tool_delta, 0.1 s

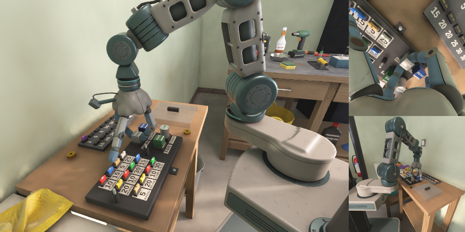R -124 335 464, 0 100 0, 30 0 95, 160, tips 0 -126 136, 20 0 153, 0 94 157, -20 0 154. Base. Camera 387, -1 50 87, 100 2 0

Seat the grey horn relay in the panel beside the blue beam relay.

R499501509500499500500t500500500i484500493m500500500r517500492
